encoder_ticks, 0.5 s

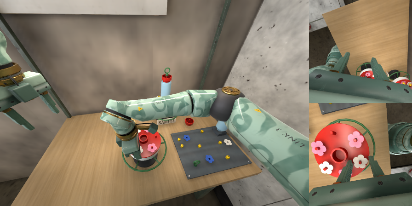R joints 97 -4 -94 95 -130 115 -43, 370 68 139, 4 -14 -99, -97 -23 0, 46. L joints 129 72 -95 119 -120 134 -109, 379 339 317, 1 0 -100, 95 -32 1, 60. Torso joints 321. Base. Head 0 38. Camera 159 0 542, 79 0 -61, 0 -100 0
3152,2003,974,3127,568,3360,1562,46,3512,2865,964,3397,685,3575,807,60,321,0,0,2048,2048,2479

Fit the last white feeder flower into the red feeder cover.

3180,2008,990,3134,588,3375,1554,45,3512,2865,964,3398,685,3575,807,60,321,0,0,2048,2046,2479
